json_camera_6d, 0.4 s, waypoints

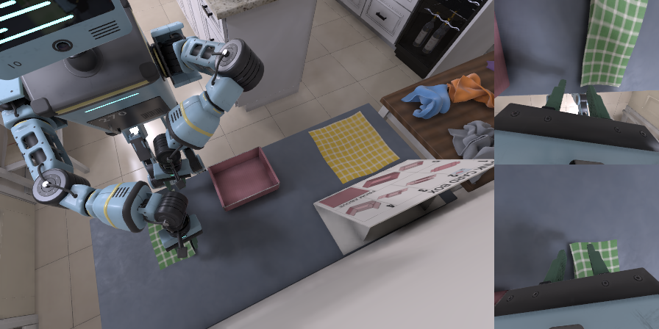R -190 269 723, 2 74 68, -84 38 -39, 40. L -258 77 827, -12 59 80, -95 17 -26, 40. Base. Camera 819, -6 -45 -89
{"right": {"position": [-0.190, 0.269, 0.723], "rotation": [0.540, 0.562, -0.627, -0.842, 0.376, -0.387], "gripper": 0.040}, "left": {"position": [-0.258, 0.077, 0.827], "rotation": [0.288, 0.793, -0.537, -0.951, 0.169, -0.260], "gripper": 0.040}, "base": [0.000, 0.000, 0.000]}

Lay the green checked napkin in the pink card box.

{"right": {"position": [-0.261, 0.276, 0.717], "rotation": [0.828, 0.327, -0.456, -0.543, 0.675, -0.500], "gripper": 0.040}, "left": {"position": [-0.240, 0.090, 0.810], "rotation": [-0.150, 0.807, -0.571, -0.981, -0.195, -0.018], "gripper": 0.040}, "base": [0.000, 0.000, 0.000]}
